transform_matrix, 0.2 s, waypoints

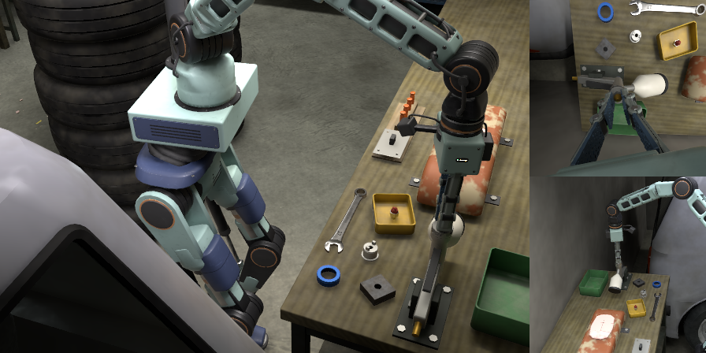R 559 -275 191, 0 -1 -100, -15 99 -1, 16. Base. Camera 495 -1119 899, -23 76 -61, 96 26 -4
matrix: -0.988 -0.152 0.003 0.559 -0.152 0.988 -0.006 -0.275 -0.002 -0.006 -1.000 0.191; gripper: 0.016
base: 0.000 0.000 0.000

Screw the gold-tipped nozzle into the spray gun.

matrix: -0.947 0.321 0.000 0.559 0.321 0.947 -0.006 -0.275 -0.002 -0.006 -1.000 0.191; gripper: 0.000
